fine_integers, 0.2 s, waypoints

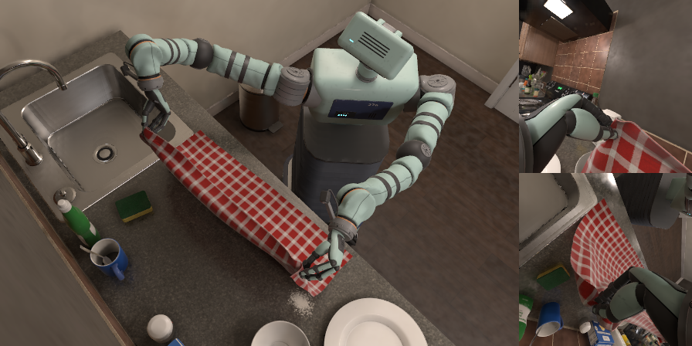R 373 -616 261, 79 -34 -51, -14 71 -69, 0, tips 13 28 105, 18 38 104, 5 39 106. L 738 -206 276, 44 -82 -38, -89 -33 -31, 0, tips 13 -32 106, 18 -44 106, 4 -43 108. Camera 1025 -306 1159, -51 -1 -86, -5 100 2
37343,-61625,26078,-5793,21268,-7818,0,1260,2842,10460,1793,3799,10408,495,3906,10570,73807,-20558,27584,17575,-15202,14537,0,1250,-3177,10613,1801,-4406,10598,388,-4251,10765

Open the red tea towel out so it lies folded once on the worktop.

36930,-61275,27579,-5724,21245,-7835,0,1397,4359,9953,1666,3106,10099,419,3337,10258,73692,-20476,29038,17571,-15188,14561,24,1401,-5257,9881,1684,-3377,10168,388,-3279,10294
